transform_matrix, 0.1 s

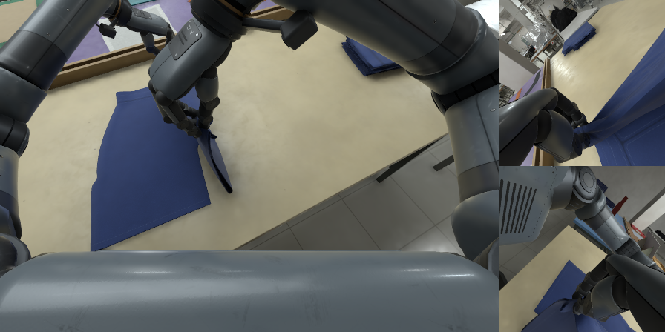R 323 78 256, -1 -1 -100, -41 91 0, 0, tips 15 40 124, 24 54 125, 6 54 126, -13 48 121. L 695 248 110, 8 2 -100, -48 87 -2, 2, tips 17 -43 121, 25 -61 125, 6 -61 124, -13 -55 121. Base. Head 0 62. Camera 115 0 512, 47 0 -88, 0 -100 0
right matrix: -0.914 -0.406 -0.005 0.323 -0.406 0.914 -0.008 0.078 0.008 -0.005 -1.000 0.256; gripper: 0.000; thumb: 0.015 0.040 0.124; index: 0.024 0.054 0.125; middle: 0.006 0.054 0.126; ring: -0.013 0.048 0.121
left matrix: -0.871 -0.484 0.080 0.695 -0.484 0.875 0.023 0.248 -0.081 -0.019 -0.997 0.110; gripper: 0.002; thumb: 0.017 -0.043 0.121; index: 0.025 -0.061 0.125; middle: 0.006 -0.061 0.124; ring: -0.013 -0.055 0.121
base: 0.000 0.000 0.000
head: 0.000 1.082

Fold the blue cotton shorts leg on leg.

right matrix: -0.914 -0.405 -0.005 0.321 -0.405 0.914 -0.004 0.082 0.006 -0.002 -1.000 0.256; thumb: 0.022 0.076 0.107; index: 0.022 0.033 0.116; middle: 0.006 0.042 0.120
left matrix: -0.872 -0.483 0.080 0.694 -0.482 0.876 0.022 0.250 -0.081 -0.019 -0.997 0.110; gripper: 0.000; thumb: 0.020 -0.065 0.110; index: 0.023 -0.043 0.117; middle: 0.006 -0.052 0.120
